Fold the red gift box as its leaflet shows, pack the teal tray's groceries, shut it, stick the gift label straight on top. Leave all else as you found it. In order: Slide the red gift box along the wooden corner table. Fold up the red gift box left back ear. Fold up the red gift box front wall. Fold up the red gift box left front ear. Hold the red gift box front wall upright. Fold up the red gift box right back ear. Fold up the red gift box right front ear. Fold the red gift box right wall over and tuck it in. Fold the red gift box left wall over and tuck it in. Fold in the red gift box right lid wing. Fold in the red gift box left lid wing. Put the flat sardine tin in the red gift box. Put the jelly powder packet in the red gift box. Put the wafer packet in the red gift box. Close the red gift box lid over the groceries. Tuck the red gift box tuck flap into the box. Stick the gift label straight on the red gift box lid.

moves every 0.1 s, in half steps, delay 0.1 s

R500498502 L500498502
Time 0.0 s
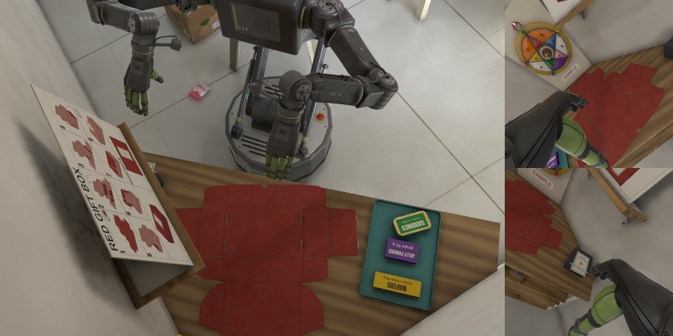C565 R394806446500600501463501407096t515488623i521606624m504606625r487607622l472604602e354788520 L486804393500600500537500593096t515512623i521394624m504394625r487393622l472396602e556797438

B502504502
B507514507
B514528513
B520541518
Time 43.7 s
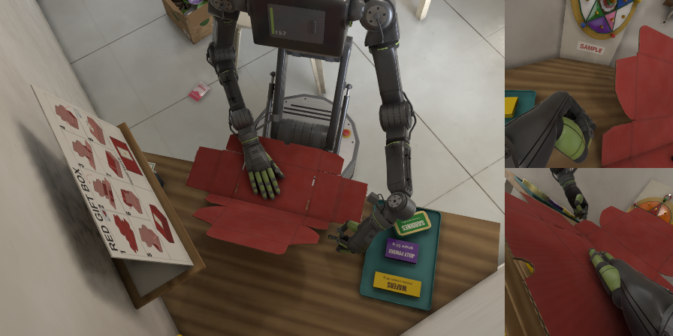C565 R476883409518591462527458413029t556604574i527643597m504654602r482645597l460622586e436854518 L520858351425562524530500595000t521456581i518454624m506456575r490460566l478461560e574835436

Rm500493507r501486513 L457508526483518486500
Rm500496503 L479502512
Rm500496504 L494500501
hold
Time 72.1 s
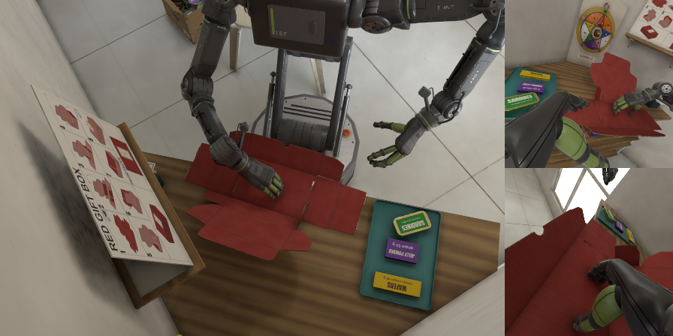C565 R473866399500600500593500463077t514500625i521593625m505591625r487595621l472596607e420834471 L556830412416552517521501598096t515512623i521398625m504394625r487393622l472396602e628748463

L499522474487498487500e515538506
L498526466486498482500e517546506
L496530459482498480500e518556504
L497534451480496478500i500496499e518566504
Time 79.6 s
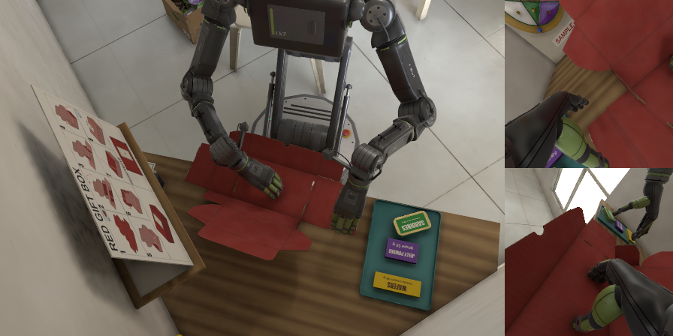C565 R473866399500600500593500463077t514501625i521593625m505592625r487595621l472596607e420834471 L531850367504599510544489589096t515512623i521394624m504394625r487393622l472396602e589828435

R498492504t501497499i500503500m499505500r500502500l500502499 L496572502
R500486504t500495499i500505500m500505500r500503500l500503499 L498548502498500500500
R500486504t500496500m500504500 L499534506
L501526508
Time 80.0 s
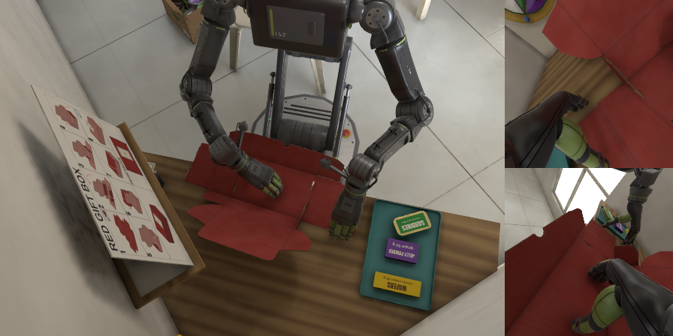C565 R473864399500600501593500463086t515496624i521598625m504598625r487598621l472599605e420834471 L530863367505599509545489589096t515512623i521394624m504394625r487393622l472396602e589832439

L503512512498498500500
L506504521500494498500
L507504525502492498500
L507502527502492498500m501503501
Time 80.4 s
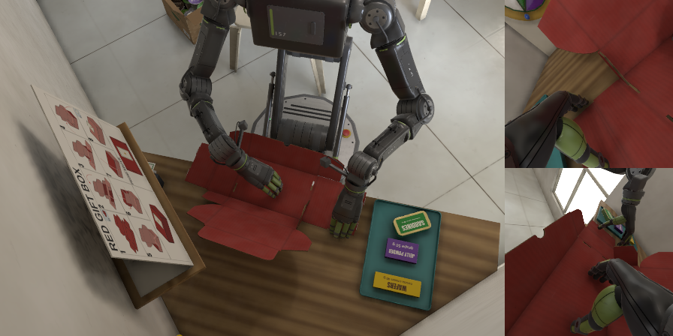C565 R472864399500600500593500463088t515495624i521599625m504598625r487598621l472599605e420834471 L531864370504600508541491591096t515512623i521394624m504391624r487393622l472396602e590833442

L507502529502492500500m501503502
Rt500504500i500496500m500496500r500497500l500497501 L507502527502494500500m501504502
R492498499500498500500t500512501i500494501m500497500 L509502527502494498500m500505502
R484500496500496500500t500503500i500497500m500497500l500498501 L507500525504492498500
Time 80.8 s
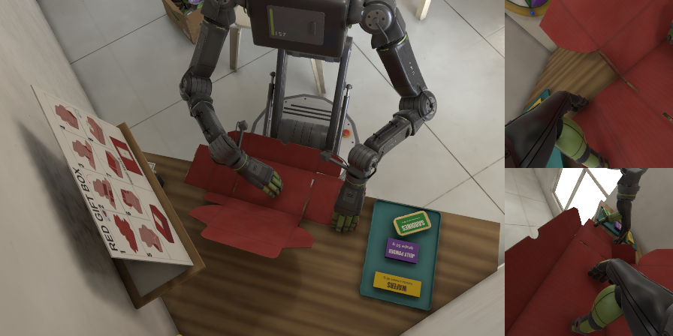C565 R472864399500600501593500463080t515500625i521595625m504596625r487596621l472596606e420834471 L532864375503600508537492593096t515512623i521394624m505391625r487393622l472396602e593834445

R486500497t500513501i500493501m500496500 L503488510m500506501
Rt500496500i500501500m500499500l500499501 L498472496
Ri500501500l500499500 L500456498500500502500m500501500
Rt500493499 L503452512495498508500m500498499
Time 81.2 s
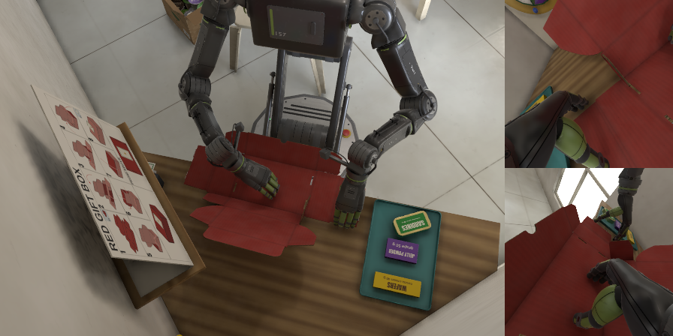C565 R470864398500600501593500465076t515502625i521593626m504594625r487595621l472595607e419833470 L533859376503600509535490593096t515512623i521394624m504397626r487393622l472396602e593833444

L511456533490494517500m500497499
L513462546490494523500
L511476533492496515500
hold
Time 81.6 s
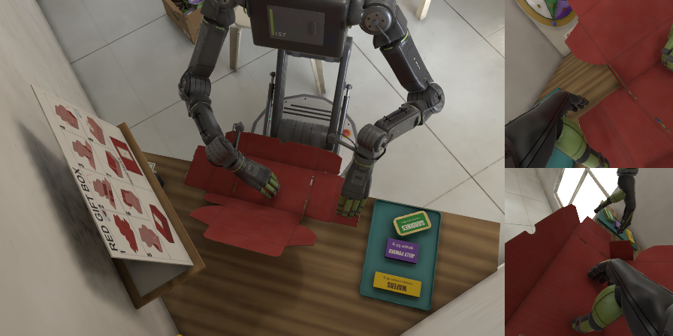C565 R471864399500600500593500465079t515500624i521594626m504594625r487595621l473592608e419833470 L535852382490599502532501595096t515512623i521394624m504394625r487393622l472396602e600834451

hold
hold
hold
hold
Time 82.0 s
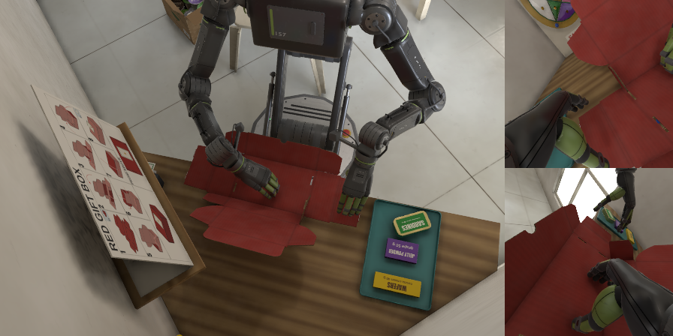C565 R470864398500600501593500464079t515500624i521594626m504594625r487595621l473592608e419833470 L535852382490599502532501595096t515512623i521394624m504394625r487393622l472396602e600834451

hold
hold
hold
hold
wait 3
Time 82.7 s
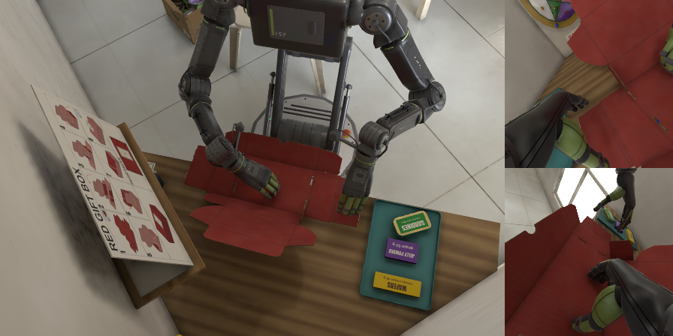C565 R470864398500600501593500464079t515500624i521594626m504594625r487595621l473592608e419833470 L535852382490599502532501595096t515512623i521394624m504394625r487393622l472396602e600834451

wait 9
R499506506 L512494523500500516500
R499514508498504500500 L523492545501498532500
R501518510 L527490551502496536500
R501518508500504500500 L523490547502498536500
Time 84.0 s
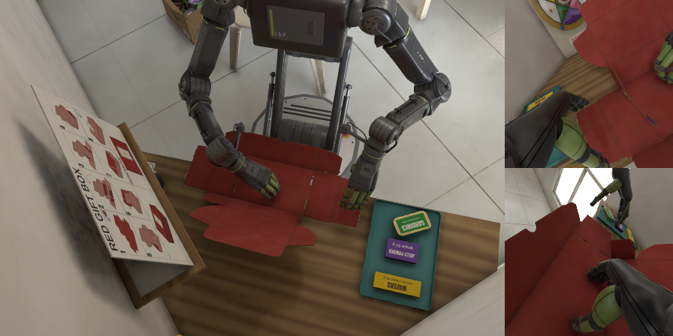C565 R471866399500600499593499463080t514499624i521594626m504594625r487595621l473592608e419834472 L538850389472596503530506595096t515512623i521394624m504394625r487393622l472396602e608834463

R499518506 L517492544502498536500
R497518506t503501501 L515494544504496537500
Rm500502501 L515496544506496537500
Rt504502501 L515496546506498537500
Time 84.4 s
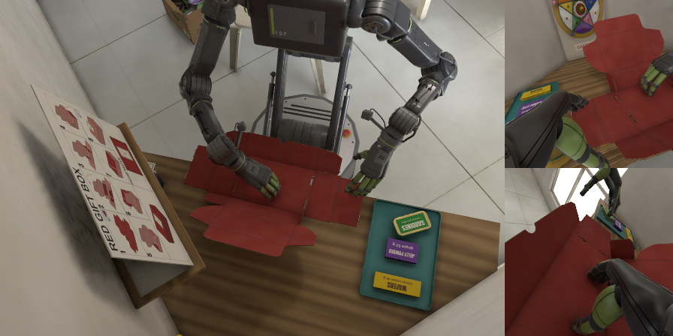C565 R471866399500600499592500462080t513498624i521594626m504593625r487595621l473592608e419834472 L541849399446584505525511596096t515512623i521394624m504394625r487393622l472396602e613834481

Ri500501499m500503500 L513496550506498537500
Rt505502500m500503501 L513498552508496535500
Rm500504501 L513500552512496535500
Rt506502500 L510502555514498536500e480504574
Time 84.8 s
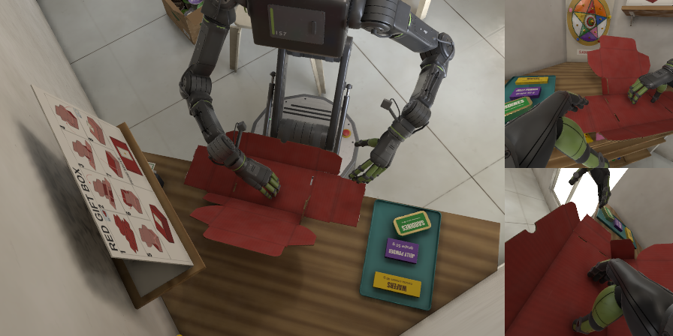C565 R471866399500600499592500462080t513499624i521595625m504593625r487595621l473592608e419834472 L544848410425566507519511598096t515512623i521394624m504394625r487393622l472396602e613834499

L506504559517498534500e474504572
Rt506502501m500504501 L501504562519500532500e473500570
Rt507502501i500500501 L493506566519500532500e471498565
L487510567521500530500e467498565
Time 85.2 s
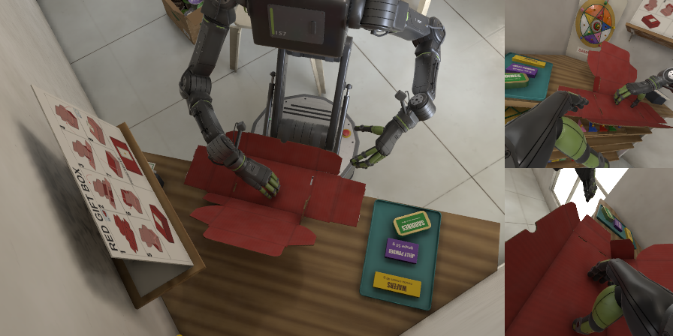C565 R471866399500600499592499462080t513499624i521595625m504594625r487595621l473592608e419834472 L544848424411544514516502599096t515512623i521394624m504394625r487393622l472396602e607834515

Rt507502501m500504501 L481512566521500530500e463496562
Ri500499500 L473514566521500530500
Rt507502501 L464520559519498530500
Rm500504501 L453522549517496528500
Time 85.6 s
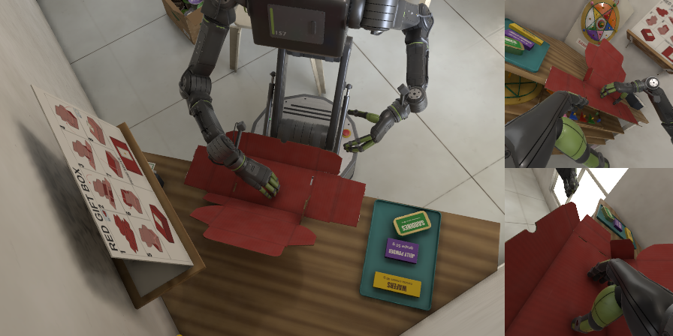C565 R471866399500600499592500462080t516499625i521594626m504594625r487595621l473592608e419834472 L539851438403520517516491598096t515512623i521394624m504394625r487393622l472396602e598833528

R499520506 L438528532516494524500
L426534514512492519500e456514515
Rt503502500m501505501 L415538501508490517500e478514496
Rt501501500m501502500 L410538497509490513500e494516481
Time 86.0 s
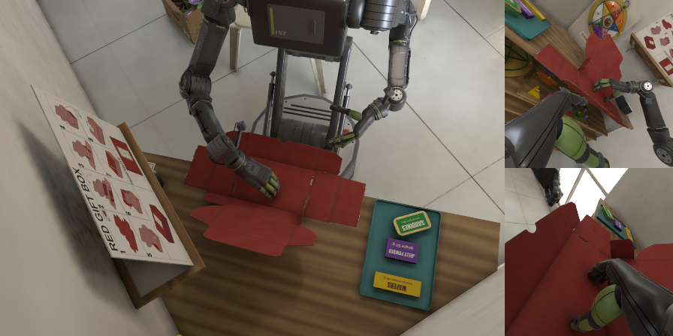C565 R471866399500600499592500462080t518499625i521594626m504594626r487595621l473592608e419834472 L523857442401502512512484598096t515512623i521394624m504394625r487393622l472396602e588836532

Rt498505500i500497500m500499500 L412532493507494509500e495520475
Rt498511501i500494501m500497500 L418520491504496504500e489522473
Rt498511501 L428502492500496500500e490518479
R498518504502500500500t498509501i500498500m501498500 L438486496498498496500e494514483
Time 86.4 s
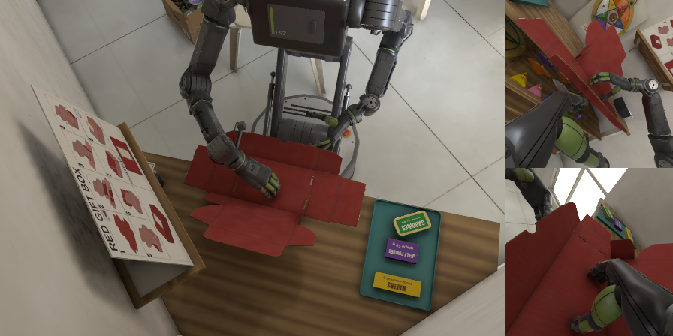C565 R471866399500600499592500461079t517499624i521592626m503594625r487595621l473592608e419834472 L505861441400497509509482598096t515512623i521394624m504394625r487393622l472396602e586840527

Rt498507501i500499500m501499500 L451476491497498494500e502512480
Rt498506501 L463474484493498491500
Rt499504500i500499500 L476478477486498482500
L485480470480496476500
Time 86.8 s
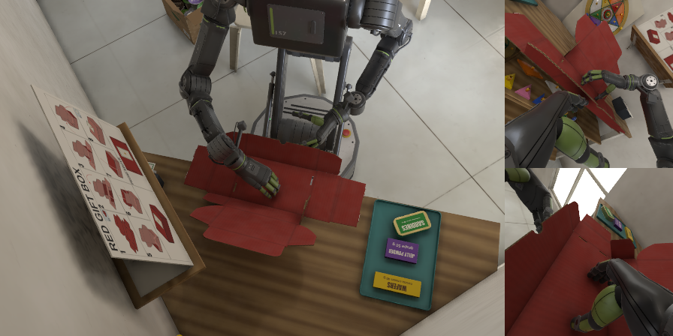C565 R471866400500600499592500461079t517499625i521592626m504594625r487595621l473593608e419835472 L497857438400506507506487599096t515512623i521395624m504394625r487393622l472396602e588843521

L491486469477498473500e499512476
Ri500501500 L493492471475500471500e488512483
Rt499503501m500500501 L497496476475504471500e486512484
L500498480475508473500i501498499m500499500e490512483
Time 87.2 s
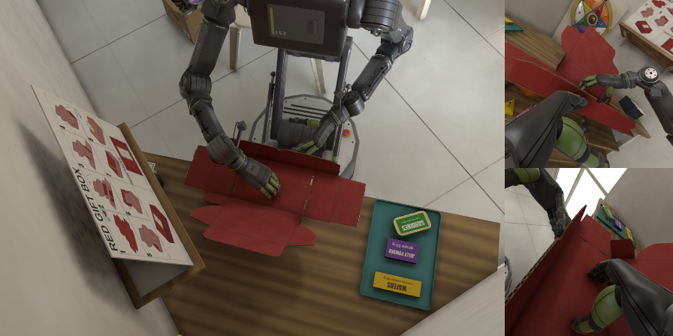C565 R471866400500600499592500461079t517499624i521592626m504594625r487595621l473593608e419834472 L496856433404527504506504600096t515512623i521395624m504396626r487393622l472396602e586845517

L502498482477510471500i500499500e496512477
Rt499502500 L504498482477512471500m501496499e499510474
Rt499503500 L504498480479512470500m501495499e501510468
Rt499504500i500499500 L502500478479514470500m501494499e502510462
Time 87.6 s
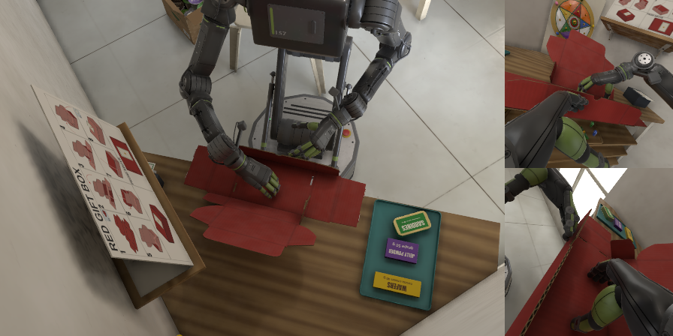C565 R471866400500600499592500461079t516499624i521593626m503593625r487595621l473593608e419835472 L497856430412547506516518597096t515512623i521394624m504396626r488396623l472396602e585848512

L503500474481516470500r500497499e505512452
Rt499503500i501500500 L505498472481516470500r500495498
Ri500501500 L503498470483518472500r500494498
Rt500501500 L503498472485518474500
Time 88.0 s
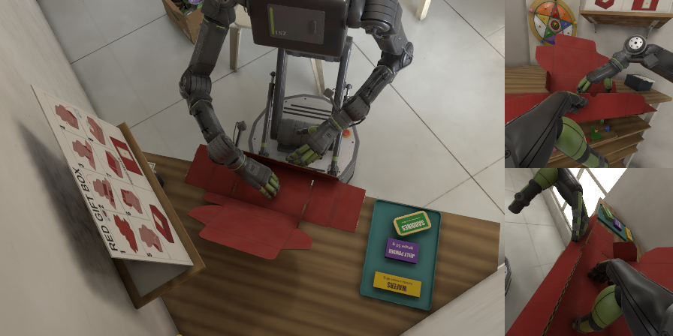C565 R471866399500600499592500461078t514500624i521593626m503594625r487595621l473593608e419834472 L498857425425566508532526591096t515512623i521394624m505392625r488398623l472397603e587850501

L502498480490512483500m499499500r500492497l500498499
Lm499500500r499491497
Lm499502500r499490497
Lm500502500r499490497
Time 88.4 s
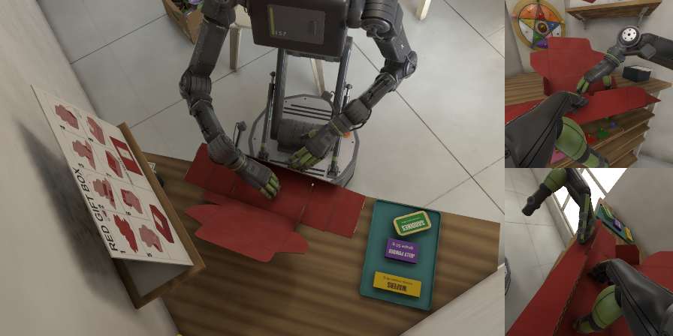C565 R471866399500600499592500461078t514500624i521593626m503594625r487595621l473593608e419834472 L498857422431571508538527588096t515512623i521394624m504393625r488397622l472395602e588850496

Lr499489497
hold
Lr498489497l500501500
Lr498489497
Lr498488496
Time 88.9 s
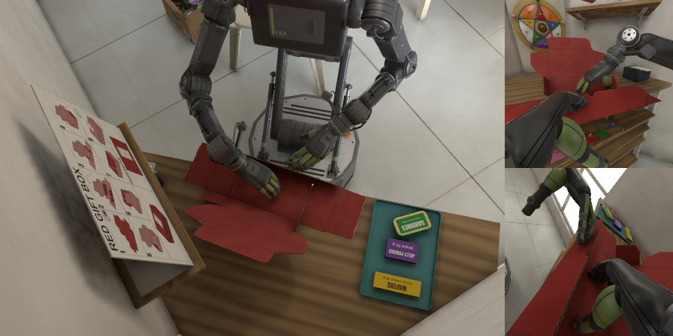C565 R471866399500600499592500461078t514500624i521593626m502594625r487595621l473593608e419834472 L499857422431571508538527588096t515512623i521394624m504393625r488395622l472396602e588850496

Ll500501501
hold
hold
Ll500499500
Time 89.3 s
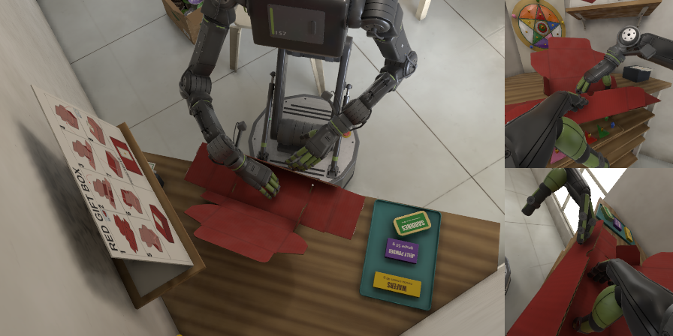C565 R471866399500600499592500461078t513500624i521593626m502594625r487595621l473593608e419834472 L498857422431571508538527588096t515512623i521394624m504393625r488393621l472397603e588850496

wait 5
Lr499491497
hold
hold
L506504503507498513500r498492498
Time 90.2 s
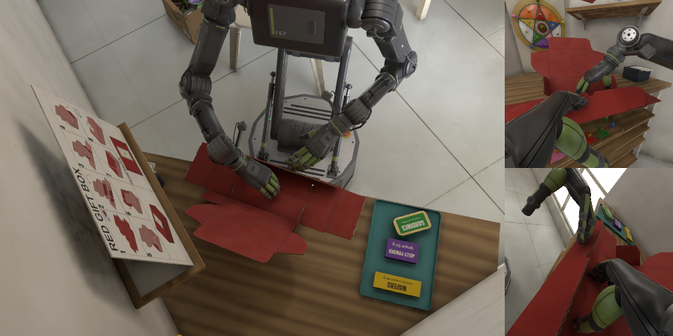C565 R471866399500600499592500461078t513500624i521593626m502594625r487595621l473593608e419834472 L498857422431571508538527588096t515512623i521394624m504393625r488392621l472397603e588850496

L512506505515496526500
L515506506519496528500r498494498
L516504504521494528500
L514504503523492529500r498499499
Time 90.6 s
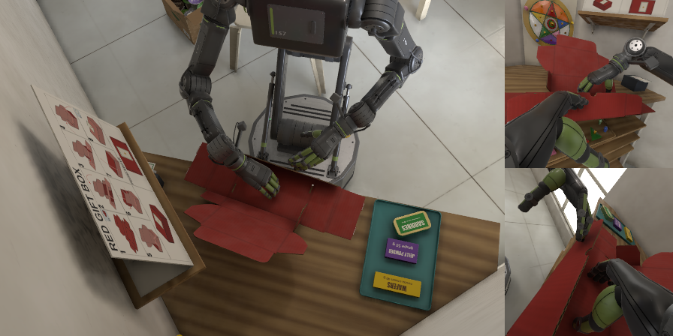C565 R471866399500600499592500461078t513500624i521593626m502594625r487595621l473593608e419834472 L501856424418555513530523593096t515512623i521394624m504393625r488388620l472397603e594847499

L510504505525492527500r497498499
L507504507526492525500r497499499
L507502509528490523500r497499500
L507500509528490523500
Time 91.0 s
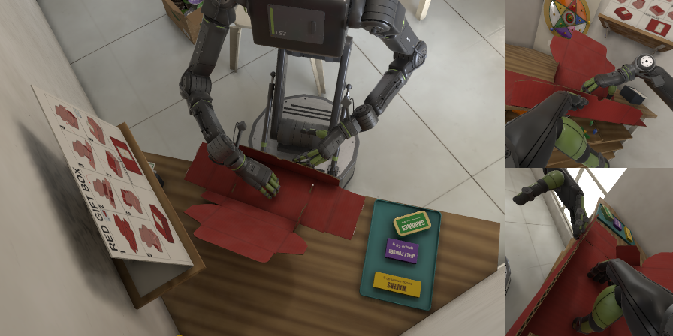C565 R471866399500600499592500461078t513500624i521593626m502594625r487595621l473593608e419834472 L502856425408536516521510597096t515512623i521394624m504394625r486389620l472397603e595845503

L509500511526490523500r501502501
L517502512526492519500r502504501e499492530
L527506515524496517500r502504501
L531510515519498514500
